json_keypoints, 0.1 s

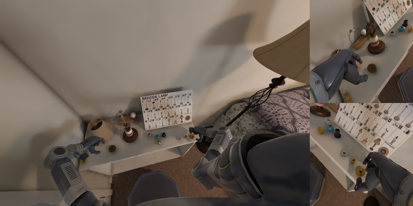R 345 -385 31, -9 26 -96, 94 34 0, 31, tips 16 15 107, 16 78 108, 7 44 75, -10 40 66, -21 39 60. L 383 271 142, -8 -19 -98, -91 42 0, 26, tips 15 -18 124, 15 -76 126, 6 -44 74, -10 -40 66, -21 -39 60. Base. Camera 107 -18 831, 62 -15 -77, -23 -97 0
{"right": {"points": [356.7, -416.6, 146.5, 321.5, -394.0, 31.2, 369.2, -376.7, 31.2], "thumb": [15.7, 15.2, 107.3], "index": [15.9, 78.1, 107.5], "middle": [6.6, 43.9, 74.7], "ring": [-9.8, 40.1, 66.4], "little": [-21.4, 38.8, 60.0]}, "left": {"points": [393.1, 293.6, 259.8, 362.1, 280.9, 142.2, 404.2, 261.3, 142.4], "thumb": [14.8, -18.2, 124.4], "index": [15.1, -75.6, 125.7], "middle": [6.4, -43.8, 74.0], "ring": [-9.6, -40.1, 65.6], "little": [-21.3, -39.3, 59.8]}, "base": [0.0, 0.0, 0.000]}

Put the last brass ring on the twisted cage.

{"right": {"points": [363.6, -417.3, 132.9, 328.2, -394.7, 17.6, 376.2, -377.2, 17.6], "thumb": [14.9, 15.3, 107.5], "index": [15.5, 78.5, 107.7], "middle": [6.6, 43.9, 74.9], "ring": [-9.8, 39.5, 65.9], "little": [-21.1, 38.9, 60.2]}, "left": {"points": [393.3, 293.4, 259.8, 362.3, 280.6, 142.2, 404.2, 261.1, 142.4], "thumb": [15.0, -17.9, 124.4], "index": [15.1, -75.5, 125.6], "middle": [6.5, -43.6, 73.3], "ring": [-9.6, -40.1, 65.2], "little": [-21.1, -39.3, 59.9]}, "base": [0.2, -0.1, 0.000]}
